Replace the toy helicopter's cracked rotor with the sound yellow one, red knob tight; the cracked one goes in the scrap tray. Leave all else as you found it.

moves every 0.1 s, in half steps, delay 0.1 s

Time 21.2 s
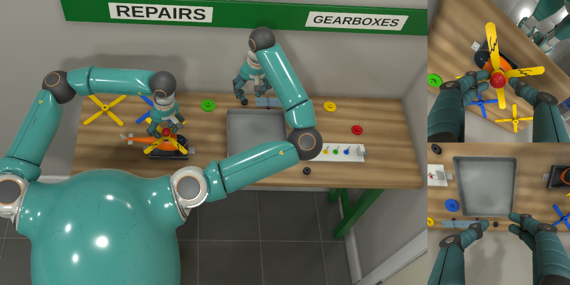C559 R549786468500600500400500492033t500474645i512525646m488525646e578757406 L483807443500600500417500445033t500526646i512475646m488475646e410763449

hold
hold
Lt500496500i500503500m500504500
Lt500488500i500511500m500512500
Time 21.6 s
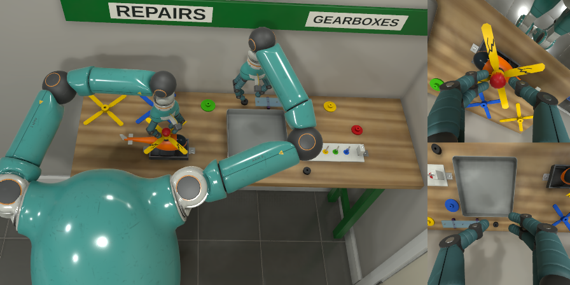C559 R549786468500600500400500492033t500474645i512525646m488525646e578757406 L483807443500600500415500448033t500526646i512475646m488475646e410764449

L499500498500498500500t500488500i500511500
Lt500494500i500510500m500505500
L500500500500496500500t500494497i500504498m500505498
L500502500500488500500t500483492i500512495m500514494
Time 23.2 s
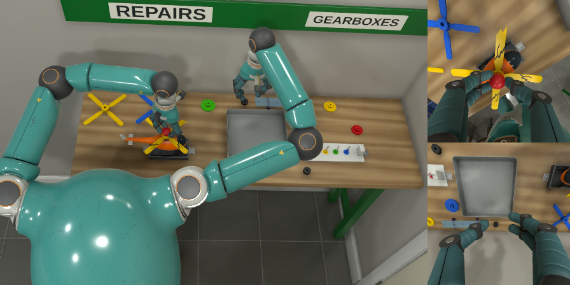C559 R549787468500600500400500492033t500474645i512525646m488525646e578756405 L484807444500600500582500443017t500517645i512483646m488483646e410756447

L498500501500388500500
L498500501499388498500e496476493
L497500503499390498500t500476488i500518493m500519492
L497500503500390500500
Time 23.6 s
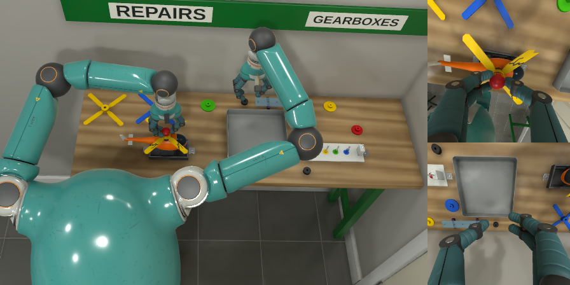C559 R549787468500600500400500492033t500474645i512525646m488525646e578756405 L484807444500600500597500524017t500517645i512483646m488483646e409752446

L498500501500390500500t500473486i500520492m500522491
L498500501499390498500t500471485i500521491m500523490
L497500500499390498500
L497500500500388500500e500468484
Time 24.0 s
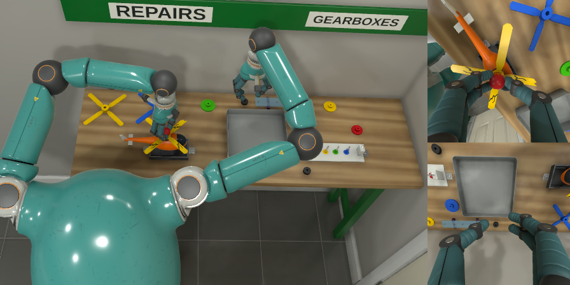C559 R549787468500600500400500492033t500474645i512525646m488525646e578756405 L483807444501600500548500588017t500517645i512483646m488483646e408747444

L499500498500390500500
L497500497500390500500
L497500497500390500500
L497500497500390500500
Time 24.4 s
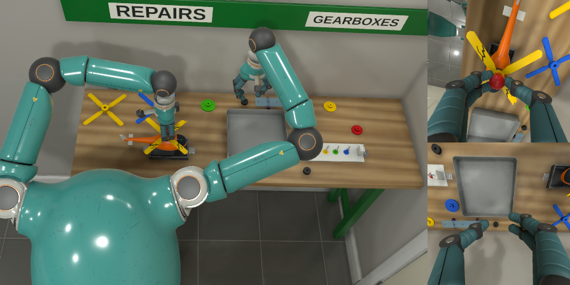C559 R549787468500600500400500492033t500474645i512525646m488525646e578756406 L483807444500600500467500594017t500517645i512483646m488483646e409740441

L499500498499390498500
L499500498499398498500
L499500498500436500500
L500500500500478500500
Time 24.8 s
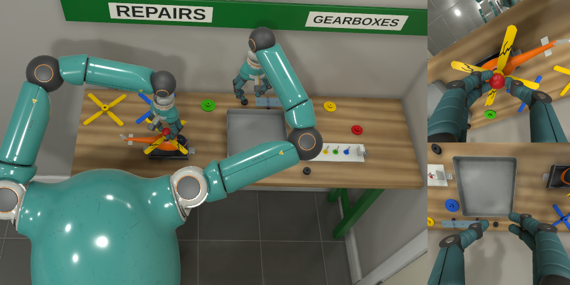C559 R549786468500600500400500492033t500474645i512525646m488525646e578756406 L483807444500600500411500545017t500517645i512483646m488482646e409734437

L500500500500496500500
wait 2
Lt500478490i500517494m500518493
L500500500500502500500t500492497i500506498m500506498
L500500500500504500500t500501500i500499500m500499500
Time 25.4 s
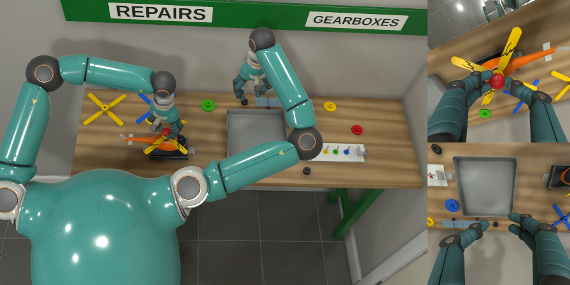C559 R549786468500600500400500492033t500474645i512525646m488525646e578756406 L483807444500600500409500541017t500517645i512483646m488482646e409734436

L500500500500514500500t500502500i500498500m500498500
L500500500500552500500t500503500i500497500m500497500
L500500500500592500500t500503500i500497500m500496500
L501500502501610502500t500506500i500495500m500494500
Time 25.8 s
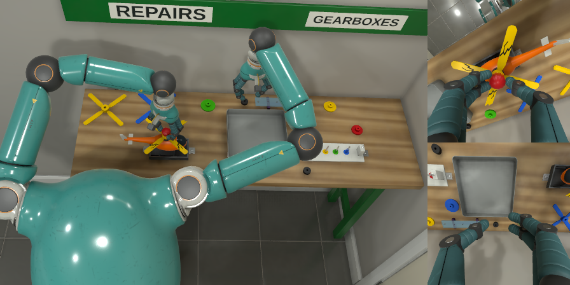C559 R549786468500600500400500492033t500474645i512525646m488525646e578756406 L483807444500600500418500557023t500520646i512480646m488479647e409735438

L501500504501612502500m500496500
L503500503500612500500m500498500e499524514
L501500502500612500500
L503500500501612502500
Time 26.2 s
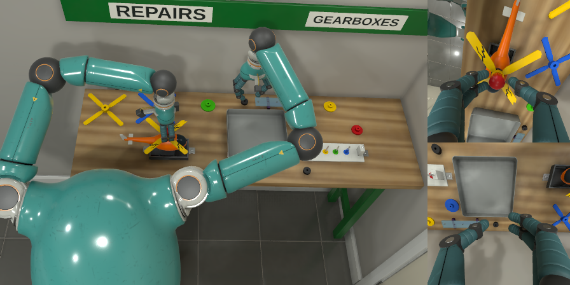C559 R549786468500600500400500492033t500474645i512525646m488525646e578756405 L483807444500600500488500599033t500526646i512475646m488475647e408742442

L503500500501612502500
L503500500500612500500
L502500499500612500500
L502500499500612500500
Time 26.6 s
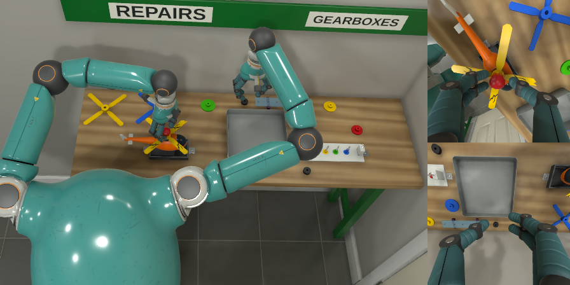C559 R549787468500600500400500492033t500474645i512525646m488525646e578756405 L483807444500600500567500575034t500526646i512475646m488475647e409748444

L502500499500612500500
L502500499500612500500
L500500497500612500500
L500500497502612499500e501512504
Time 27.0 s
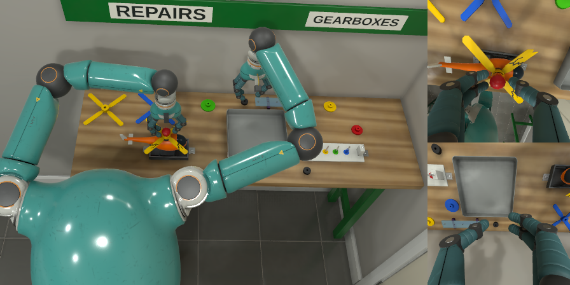C559 R549786468500600500400500492033t500474645i512525646m488525646e578756405 L484807444500600499600500499034t500526646i512475646m488475647e409753446

L500500497502612499500
L499500498501612502500
L499502498501614502500
L499500498500614500500
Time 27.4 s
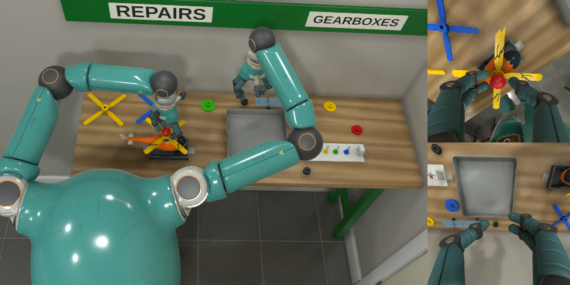C559 R549786468500600500400500492033t500474645i512525646m488525646e578756405 L484807443500600500565500424034t500526646i512475646m488475647e410757447

L499500498500612500500
L499500498500612500500
L497502500501612502500
L497500500501612502500
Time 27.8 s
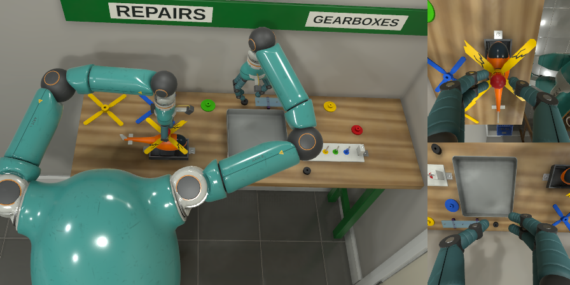C559 R549786468500600500400500492033t500474645i512525646m488525646e578756405 L483807443500600500485500401034t500526646i512475646m488475647e410761448

L497500500500608500500e497494500
L498500501500582500500e493484498
L498498501500552500500
L500500500500526500500
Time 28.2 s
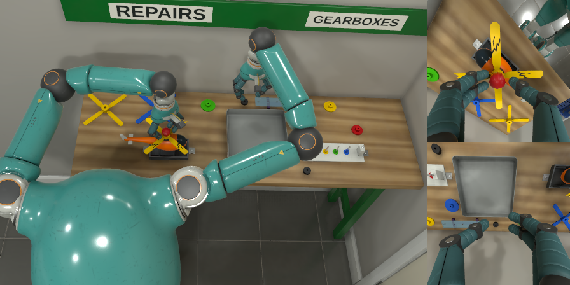C559 R549787468500600500400500492033t500474645i512525646m488525646e578756405 L483807443500600500422500438034t500526646i512475646m488475647e409761449

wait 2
L500500500500500500500
hold
Lt500495500i500504500m500504500
Lt500488500i500512500m500512500
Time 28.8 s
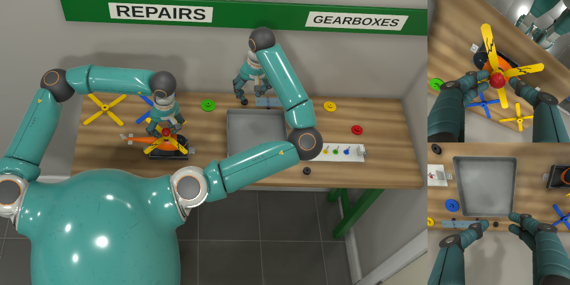C559 R549786468500600500400500492033t500474645i512525646m488525646e578756405 L483807443500600500415500448034t500526646i512475646m488475647e409761449

Lt500488500m500512500
Lt500496499i500503499m500503499
L500500500500498500500t500487494i500509496m500509496
L500500500500494500500t500476487i500518492m500517492
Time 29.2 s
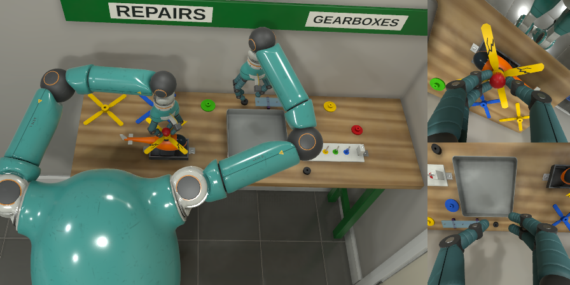C559 R549786468500600500400500492033t500474645i512525646m488525646e578756405 L483807443500600500415500448020t500519647i512481647m488482647e409761449

L502500499500488500500t500472484i500522490m500521490
L502498499500468500500
L502498499500444500500t500473485i500523490m500523490
L502500499500418500500t500473486e499482496
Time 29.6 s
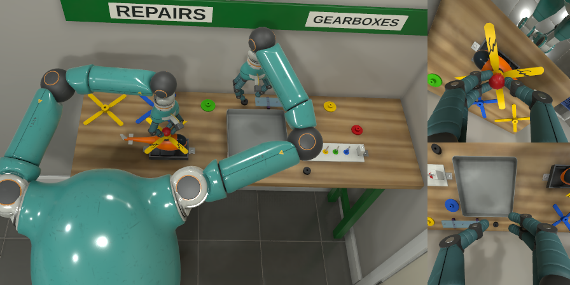C559 R549787468500600500400500492033t500474645i512525646m488525646e578756405 L483807443500600500422500437017t500516644i512482646m488482646e410760448

L502500499500400500500
L501498502499392498500
L501498502499390498500
L503498500500390500500
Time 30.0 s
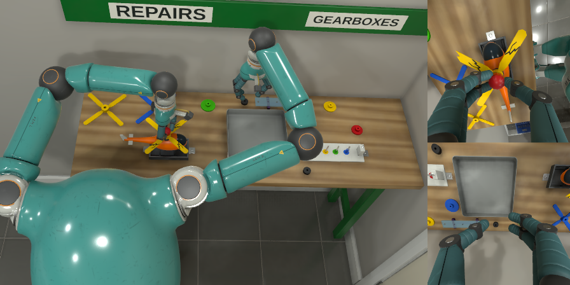C559 R549786468500600500400500492033t500474645i512525646m488525646e578756405 L483807443500600500482500402017t500516644i512482646m488482646e409757448

L503498500500390500500e501476492
L501498502499390498500
L500498503499390498500
L500500503499390498500
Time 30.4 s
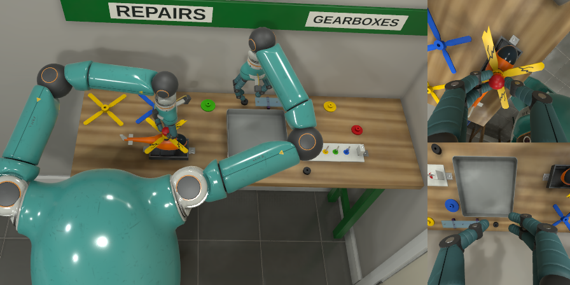C559 R549787468500600500400500492033t500474645i512525646m488525646e578756405 L484807443500600500561500420017t500516644i512482646m488482646e409752446

L501500502500390500500e497474490
L498500501500392500500
L498500501499390498500
L498500501499390498500
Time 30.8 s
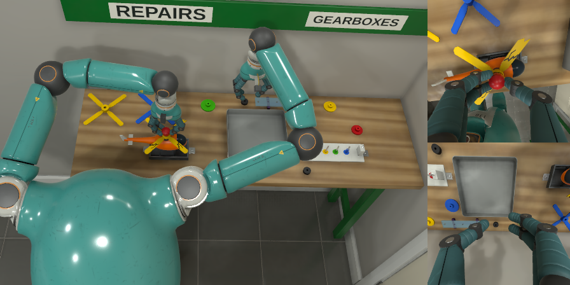C559 R549786468500600500400500492033t500474645i512525646m488525646e578756405 L484807444500600500600500491017t500516644i512482646m488482646e409747444

L498500501500390500500
L498500501500390500500e500470484
L497500500500390500500
L497500500499390498500
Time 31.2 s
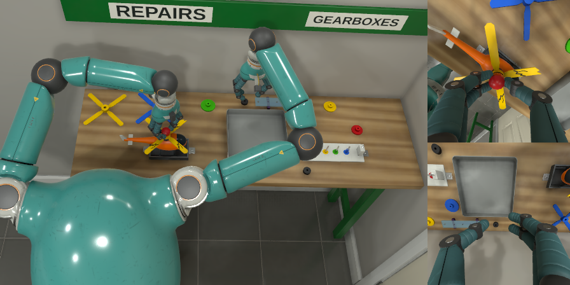C559 R549787468500600500400500492033t500474645i512525646m488525646e578756405 L484807444500600500573500568017t500516644i512482646m488482646e409742442

L497500500499390498500
L497500500500390500500e501486492
L497500500500390500500e498500501
L499500498500390500500e500500500
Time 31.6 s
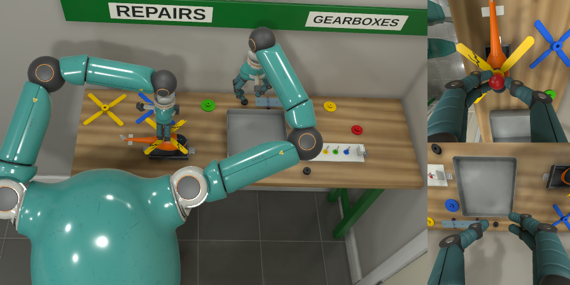C559 R549786468500600500400500492033t500474645i512525646m488525646e578756405 L483807444500600500499500600017t500516644i512482646m488482646e409737439

L497498497500390500500e498502501
L497498497500390500500
L499500498500398500500
L500500500500436500500
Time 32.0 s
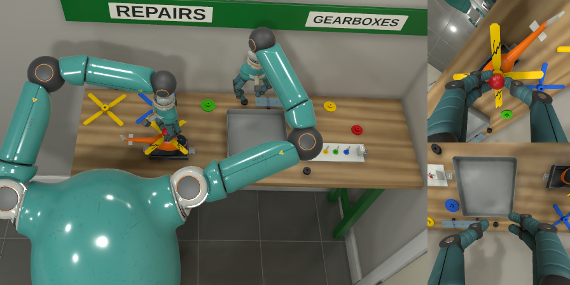C559 R549787468500600500400500492033t500474645i512525646m488525646e578756405 L483807444500600500425500567017t500516644i512482646m488482646e409737439

hold
L500498500500496500500
hold
hold
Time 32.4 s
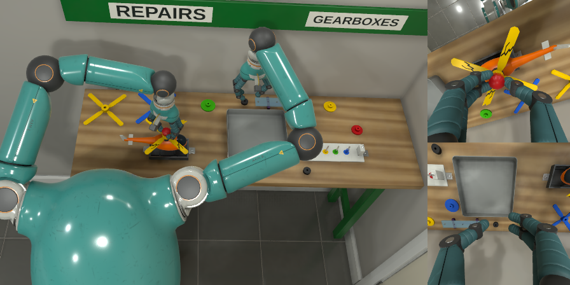C559 R549787468500600500400500492033t500474645i512525646m488525646e578756405 L483807444500600500410500543017t500516644i512482646m488482646e409735437

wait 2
Lt500486494i500512496m500513496
L500500500500502500500t500501500i500501500m500501500
L500500500500504500500t500501500i500499500m500499500
L500500500500514500500t500502500i500497500m500497500
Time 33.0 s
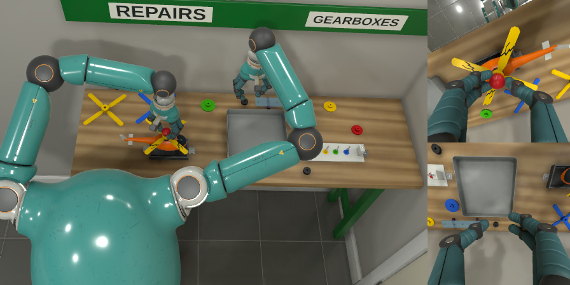C559 R549786468500600500400500492033t500474645i512525646m488525646e578756405 L483807444500600500410500544020t500519645i512481646m488481646e409735437

L500500500500552500500t500502500i500496500m500496500
L501500502500592500500t500505500i500495500m500495500
L500498503500608500500t500506500m500495500
L500500503501610502500m500498500
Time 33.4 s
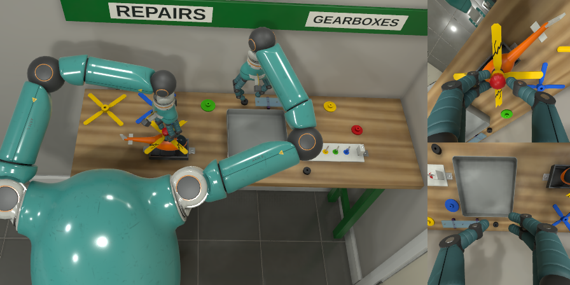C559 R549786468500600500400500492033t500474645i512525646m488525646e578756405 L483807444500600500441500580029t500523645i512477646m488477646e409738439

L501500502501612502500t500502500m500499500
L503500500500612500500
L503500500500612500500
L503502500500612500500
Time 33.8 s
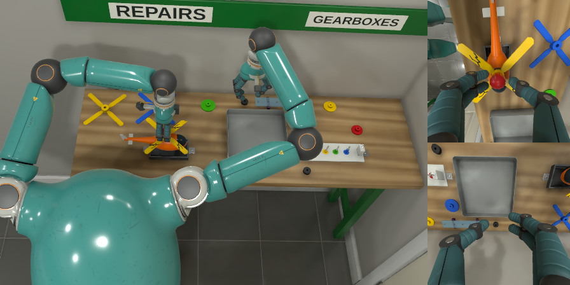C559 R549786468500600500400500492033t500474645i512525646m488525646e578756405 L483807444500600500521500598033t500526645i512475646m488475646e408745443

L503502500501612502500
L503500500501612502500
L502498499500612500500
L502500499500612500500
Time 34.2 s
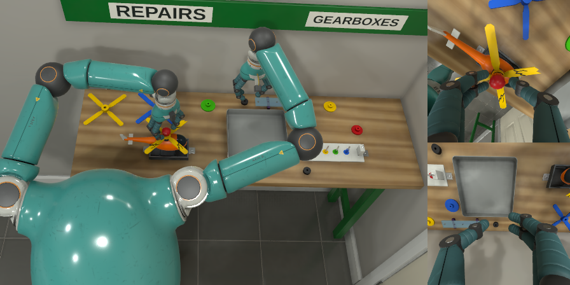C559 R549786468500600500400500492033t500474645i512525646m488525646e578756405 L484807444500600500587500549033t500526645i512475646m488475646e409751445

L500500497500610500500
L500500497500610500500e501514504
L500500497500612500500
L502500499500612500500
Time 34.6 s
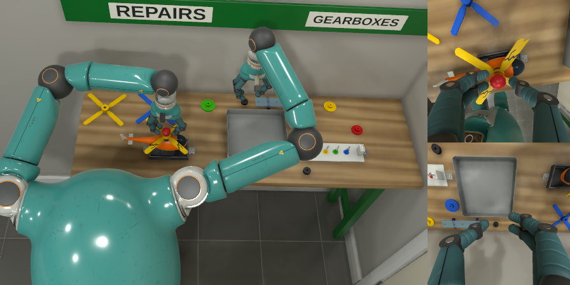C559 R549786468500600500400500492033t500474645i512525646m488525646e578756405 L484806444500600500594500467033t500526645i512475646m488475646e409755447

L500502500500612500500
L499500498502612499500
L497500497500612500500
L499500498501612502500
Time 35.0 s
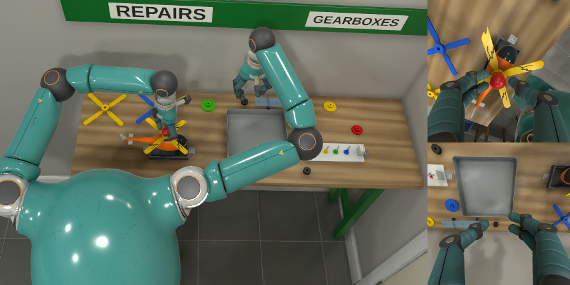C559 R549787468500600500400500492033t500474645i512525646m488525646e578756405 L484807443500600500538500407033t500526645i512475646m488475646e410759448

L499502498500612500500
L497500500500612500500
L497500500500612500500e494492500
L497500500500608500500e493482498
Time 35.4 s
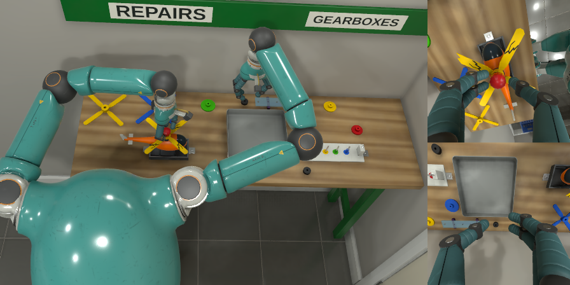C559 R549786468500600500400500492033t500474645i512525646m488525646e578756405 L483807443500600500455500411033t500526645i512475646m488475646e410763449

L498498501500582500500
L498500501500552500500
L500502500500526500500
L500500500
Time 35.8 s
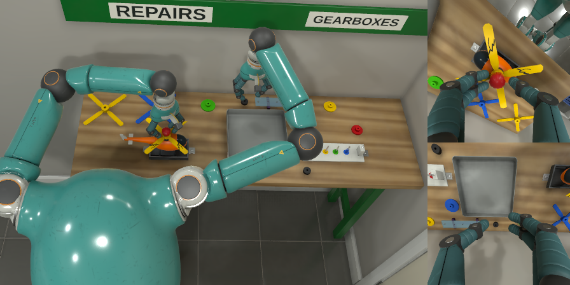C559 R549787468500600500400500492033t500474645i512525646m488525646e578756405 L483807443500600499416500446033t500526645i512475646m488475646e410761449

hold
hold
Lt500497500i500504500m500504500
Lt500489500i500511500m500512500
Lt500489500i500511500
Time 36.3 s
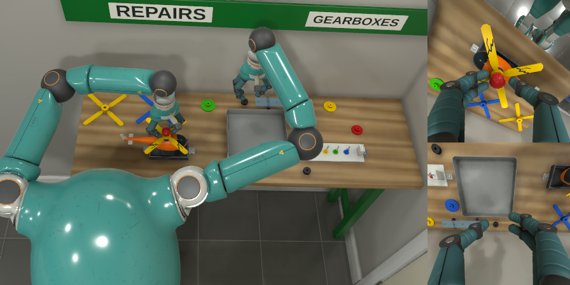C559 R549786468500600500400500492033t500474645i512525646m488525646e578756405 L483807443500600500415500447032t500525645i512476646m488476646e410761449

Lt500498499i500502499m500502499
L502500499501496502500t500490495i500507496m500507496
L502502499500488500500t500479490i500516493m500516493
L502500499502468499500t500473486i500521491m500521491
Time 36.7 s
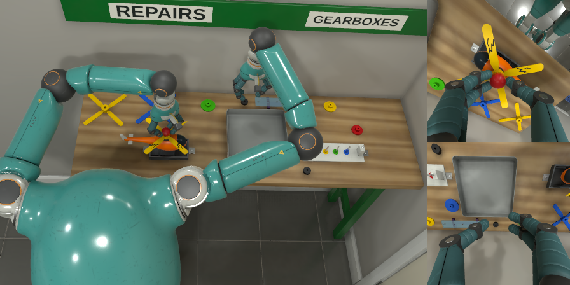C559 R549787468500600500400500492033t500474645i512525646m488525646e578756405 L483807443499600500416499446020t500519645i512482646m488482646e410761448

L500500500500444500500
L500500500500418500500t500474487i500521492m500522491
L502498499500398500500
L502500499499390498500
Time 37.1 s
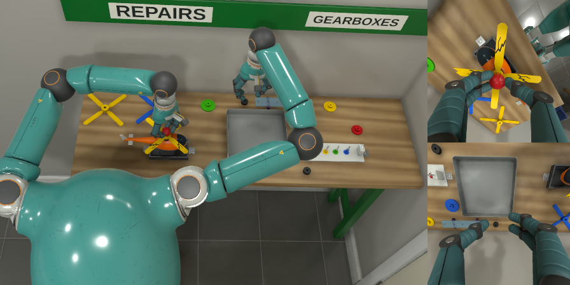C559 R549786468500600500400500492033t500474645i512525646m488525646e578756405 L483807443500600500444500417017t500517644i512483645m488482646e410760448

L503500500499388498500i500521491e498478494
L503498500500388500500
L501498502500386500500
L501500502499388498500
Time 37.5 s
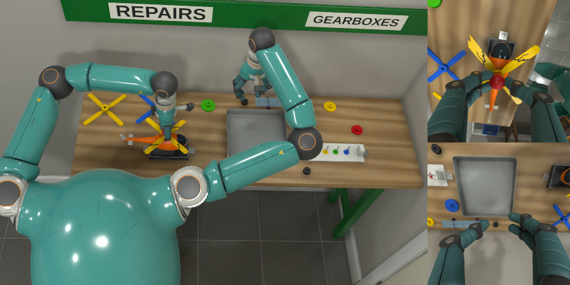C559 R549787468500600500400500492033t500474645i512525646m488525646e578756405 L484807443500600500525500403017t500517644i512483646m488482646e410755447

L501500502499388498500
L500498503500388500500
L500498503500388500500
L500500503499388498500e497472490
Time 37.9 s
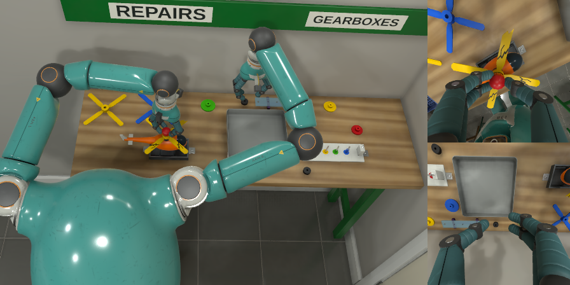C559 R549786468500600500400500492033t500474645i512525646m488525646e578756405 L484807444500600500589500455017t500517644i512483646m488482646e409752446

L500500500499388498500
L498500501500388500500
L498500501500386500500
L497500500499388498500
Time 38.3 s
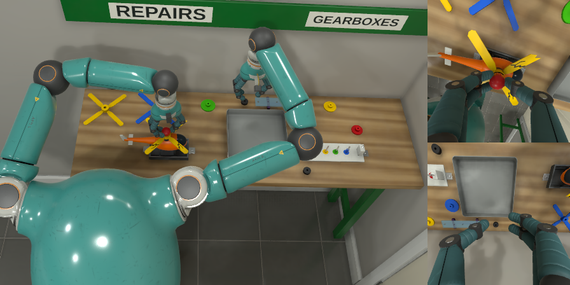C559 R549787468500600500400500492033t500474645i512525646m488525646e578756405 L484807444500600500593500537017t500517644i512483646m488482646e409746443

L497500500499388498500
L497498500500388500500
L497498500500388500500e502466480
L499496498500388500500
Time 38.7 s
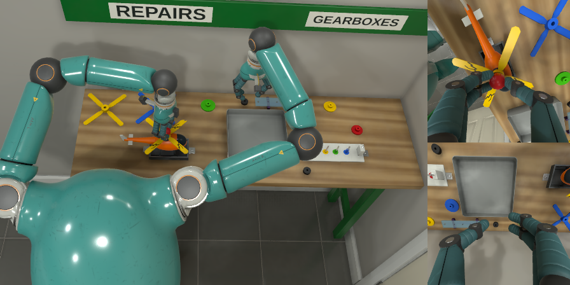C559 R549787468500600500400500492033t500474645i512525646m488525646e578756405 L483807444500600500533500594017t500517644i512483646m488482646e409741441

L499494498500388500500
L499492498500388500500e499484490
L499494498500390500500e496488493
L499496498500408500500e497498500
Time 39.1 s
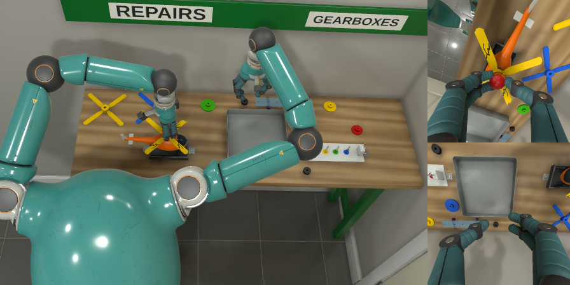C559 R549786468500600500400500492033t500474645i512525646m488525646e578756405 L483805444500600500451500587017t500517644i512483646m488482646e409734437

L499496498500430500500
L499498498500462500500
L500498500500488500500
hold
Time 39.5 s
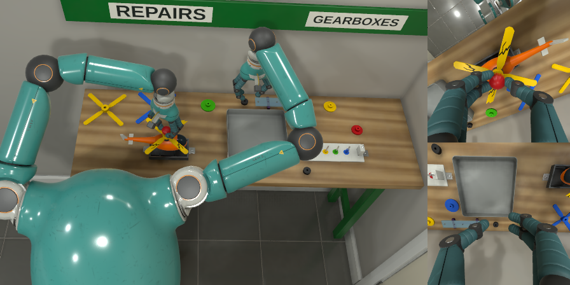C559 R549786468500600500400500492033t500474645i512525646m488525646e578756405 L483805444500600500414500550017t500517644i512483646m488482646e409733436

hold
R477502491500488500500 L499486498
R450506482500476500500 L496470498
R428508474500472500500 L483454496
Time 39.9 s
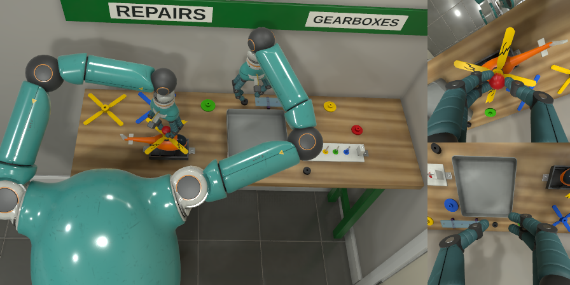C559 R548787467500600500401500489033t500474645i512525646m488525646e578756405 L483804444500600500413500550017t500517644i512483646m488482646e409733436

R416508469500472500500 L466448487e459486501
R409508467500474500500 L434462477e428492511
R406510466498474501500 L406482472e404488507
R406510466498472501500 L395492468e397484498
